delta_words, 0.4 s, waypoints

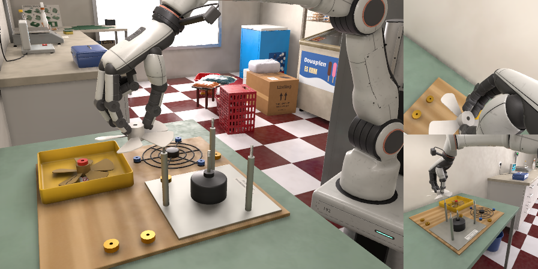R -130 238 658, -1 100 -1, -91 -1 -42, 24, tips 21 43 176, 33 89 178, 9 88 178, -15 61 80, -31 59 73. Base. Camera 1272, 0 37 93, 100 0 0

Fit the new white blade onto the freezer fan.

R right 98 up 11 away 38 tipaway 0 close 15t501519495i499490497m499490496r500501500l501500501 B500500500
